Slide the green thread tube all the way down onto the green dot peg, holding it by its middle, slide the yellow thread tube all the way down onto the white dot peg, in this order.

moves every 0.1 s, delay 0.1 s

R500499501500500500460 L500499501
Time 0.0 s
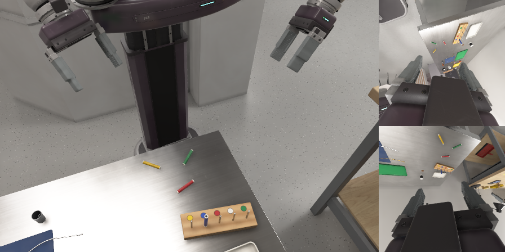C551 R452603369549575455567501574094e432493409 L556610387450576458510458410094e567502430

R506507500500495500460
R516518499500488501460
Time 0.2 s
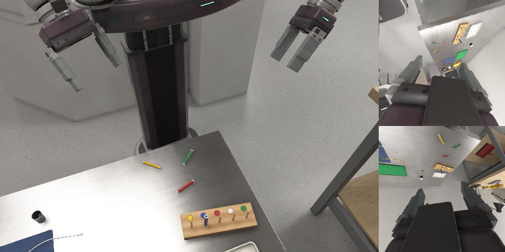C551 R453604369550575457565501576061e432494408 L556610387450576458510458410094e567502430

R522525498500483501481 L499500500
R524528498499481501500
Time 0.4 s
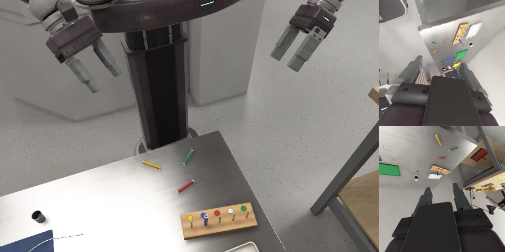C551 R458610369554576464555501584042e431498401 L556610387450576458510458410094e567502430

R524528499499481501500
R524528500500481501500
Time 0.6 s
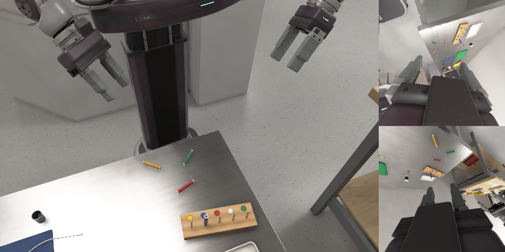C551 R463616368558576471542502591042e432504393 L556610387450576458510458410094e567502430

R524527500500481501500
R523527500499481501500
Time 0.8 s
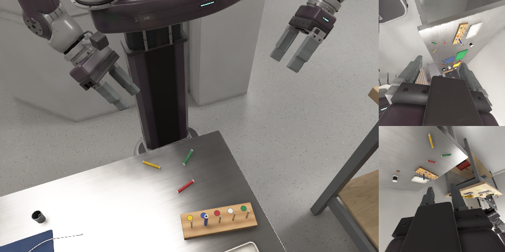C551 R467621367561576478532502595042e433507390 L556610387450576458510458410094e567502430

R522527499499481502500
R522527499499481502500
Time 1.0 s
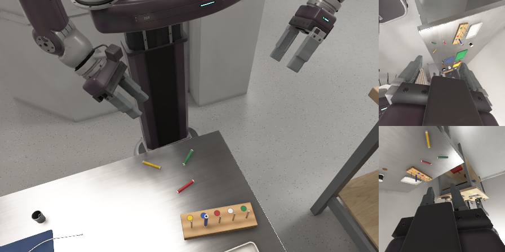C551 R472627367562577487518502598042e436513383 L556610387450576458510458410094e567502430

R521526500499481501500
R520526500499481501500
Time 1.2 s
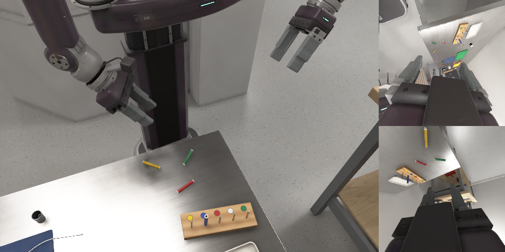C551 R479634366563578498500503600042e442521375 L556611387450576458510458410094e567502430

R519525499499481501500
R518524499500481501500
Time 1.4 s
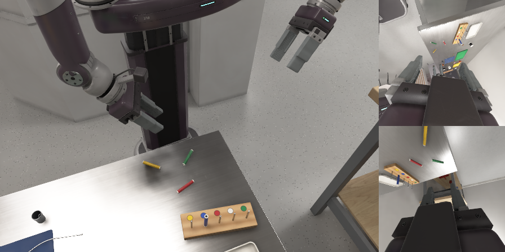C551 R482639366562578504489503599042e444524373 L556610387450576458510458410094e567502430

R517524500500481501500
R516523500499481501500
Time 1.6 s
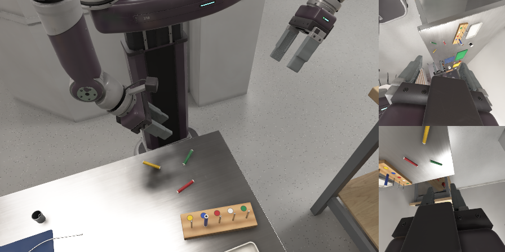C551 R487646366559579516472502596042e451532367 L556610387450576458510458410094e567502430

R514522499499481501500
R513521499499481501500
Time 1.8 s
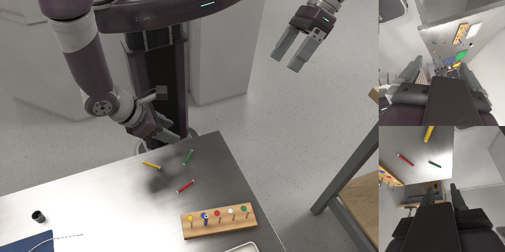C551 R490651365556580524458502591042e456537364 L556610387450576458510458410094e567502430

R512519500499482501500
R511518501499482501500
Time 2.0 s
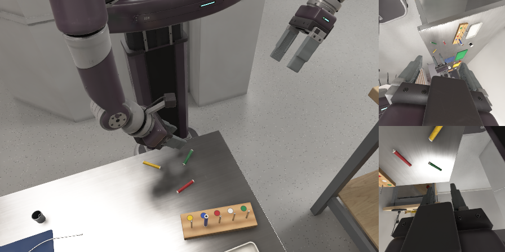C551 R493655365551580531445502584042e460542362 L556611387450576458510458410094e567502430

R510518500499481501500
R508516500499481501500
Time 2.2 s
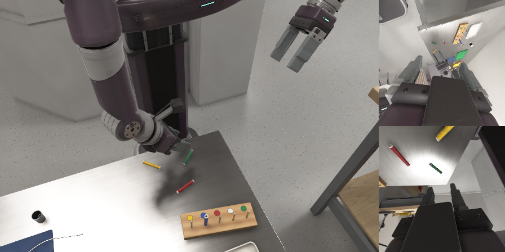C551 R495658365547580536437502577042e462544361 L556610387450576458510458410094e567502430

R506515501500481501500
R505514501500481501500
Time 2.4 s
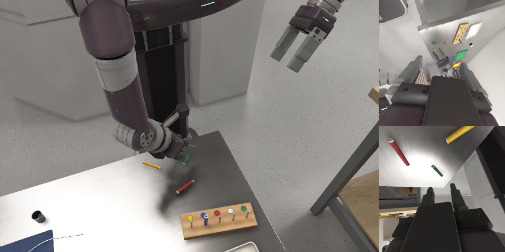C551 R497662365540581543426501567042e466548360 L556611387450576458510458410094e567502430

R503513501499482501500
R502511501499484501500
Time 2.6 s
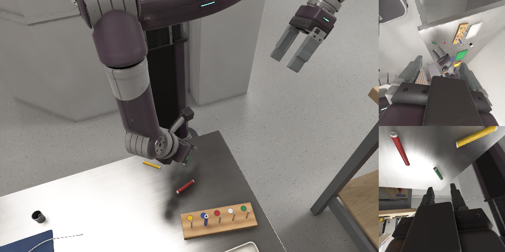C551 R498665365533581548417501556042e469553359 L556611387450576458510458410094e567502430

R501508501499489501500
hold
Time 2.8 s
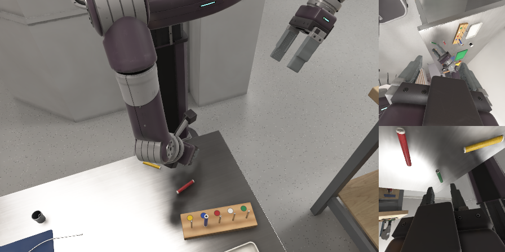C551 R498668365526582551411500545042e473557359 L556611387450576458510458410094e567502430

R499500500500499500500
hold
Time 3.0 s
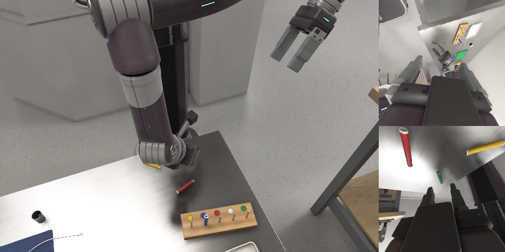C551 R498668365525582551410500544042e473557359 L556611387450576458510458410094e567502430

R499499501
hold
hold
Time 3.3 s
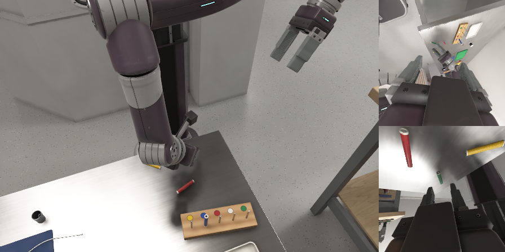C551 R498668365525582552410500544042e473557359 L556611387450576458510458410094e567502430

hold
R499498502
hold
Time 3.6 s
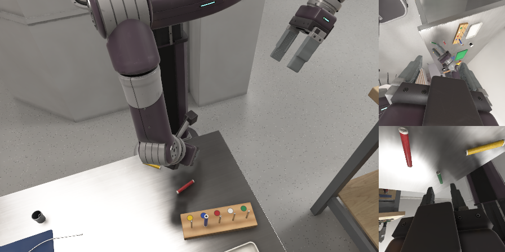C551 R498668365525582552410500544042e473557359 L556611387450576458510458410094e567502430

hold
R500501501500500500484
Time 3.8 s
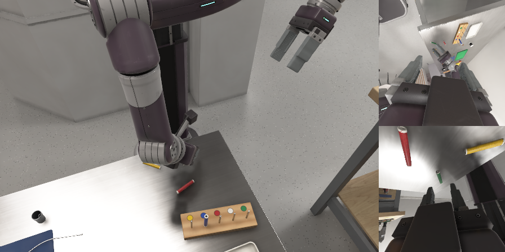C551 R498668365525582552410500544042e473557359 L556611387450576458510458410094e567502430

R502508502
R503514504500501500500
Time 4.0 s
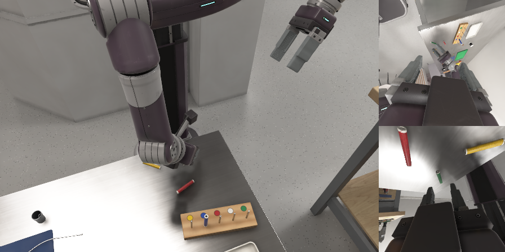C551 R498668365525582552410500544034e473557359 L556610387450576458510458410094e567502430

R502515504
R500513502
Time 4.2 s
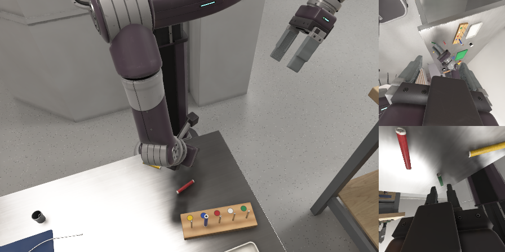C551 R499672366525582552411499545026e474562360 L556611387450576458510458410094e567502430

R499508501
R500504500
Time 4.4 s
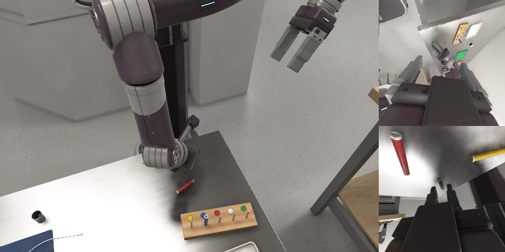C551 R499675366526582552411499545026e474564360 L556611387450576458510458410094e567502430

hold
R499501501499500500500
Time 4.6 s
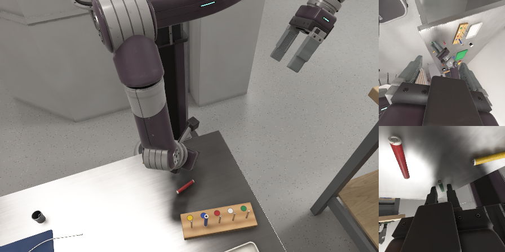C551 R499675366526582552411500545026e474564360 L556610387450576458510458410094e567502430

R499501501499500500474
hold
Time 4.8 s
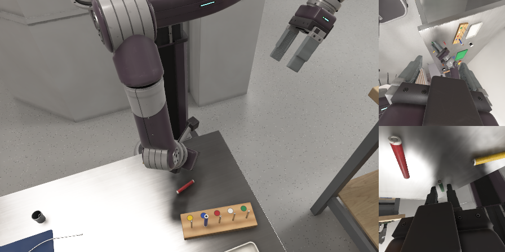C551 R499675366526582551411500545025e474564360 L556610387450576458510458410094e567502430

hold
hold
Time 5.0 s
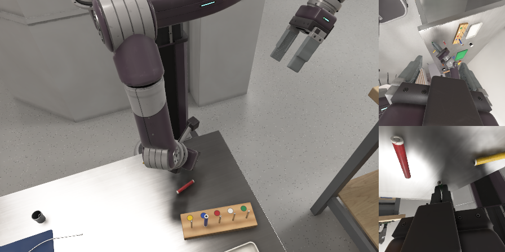C551 R500675366526582551411500545008e474564360 L556611387450576458510458410094e567502430

hold
hold
R501492500495498501500
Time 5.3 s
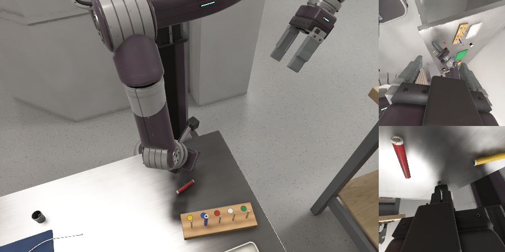C551 R500675366526582551411500545008e474564360 L556611387450576458510458410094e567502430

R502484497489496502500
R505480493485495502500
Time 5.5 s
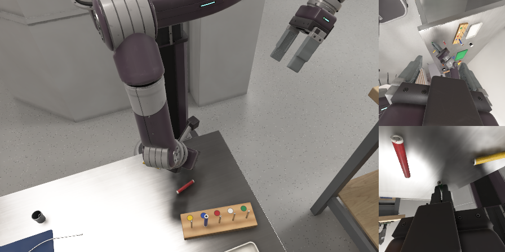C551 R500674366525584549410501544008e475562360 L556611387450576458510458410094e567502430

R508483491483495503500
R510484488482494503500
